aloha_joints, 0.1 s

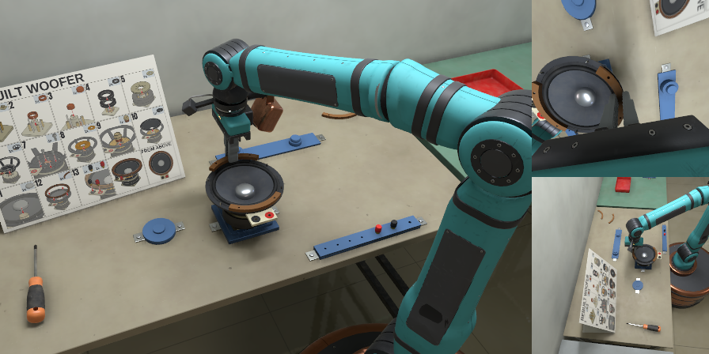R joints -34 -8 113 0 75 115, 480 279 133, 0 -1 -100, 99 15 0, 10. Camera -450 467 901, 72 -21 -66, -25 -97 3
[-0.590, -0.142, 1.972, -0.005, 1.311, 2.013, 0.09]

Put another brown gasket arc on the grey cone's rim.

[-0.589, -0.141, 1.978, -0.006, 1.305, 2.012, 0.00]
